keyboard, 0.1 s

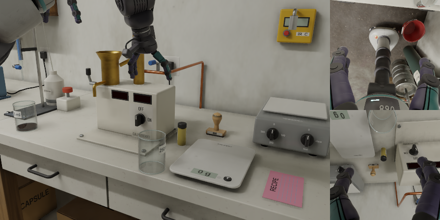R -31 112 633, 16 93 34, -91 1 42, 78, tips 0 -45 96, 8 44 97, -8 44 97. L -216 -7 606, 0 100 0, 89 0 -46, 83, tips 0 50 96, 8 -49 97, -8 -49 97. Camera 1169, 0 29 96, 100 -1 0

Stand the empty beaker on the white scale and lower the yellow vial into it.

R> f12 w1 L> f12
